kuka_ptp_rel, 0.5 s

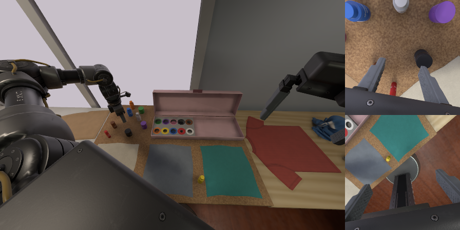R joints 161 14 -123 117 -45 56 -164, 371 -109 1280, 0 0 -100, 0 -100 0, 110. L joints 112 79 -128 106 -73 0 90, 382 558 917, 0 0 -100, -43 -90 0, 58. Torso joints 765. Base. Head 30 47. Camera 119 40 1460, 59 34 -73, 50 -87 0

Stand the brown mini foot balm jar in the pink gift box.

L: PTP_REL {A1 -0.76, A2 6.77, A3 0.83, A4 -9.56, A5 -0.93, A6 -0.08, A7 -20.30}
L: GRIP(54.0)
